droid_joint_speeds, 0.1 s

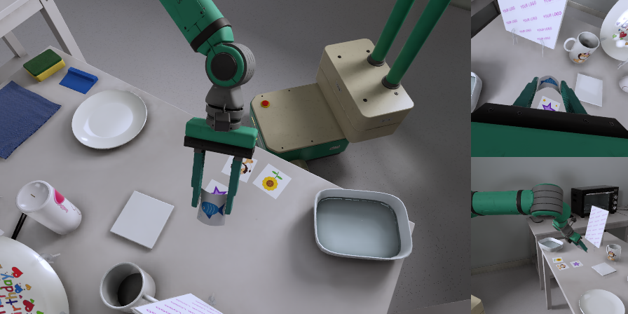R joints -12 94 -118 105 40 -46 -98, 445 596 104, 30 57 -77, 89 -46 0, 57. Camera 461 846 718, -13 -48 -87, -97 25 0

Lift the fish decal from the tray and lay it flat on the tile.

[0.11, 0.01, -0.01, -0.16, 0.07, -0.02, -0.10, 0.55]
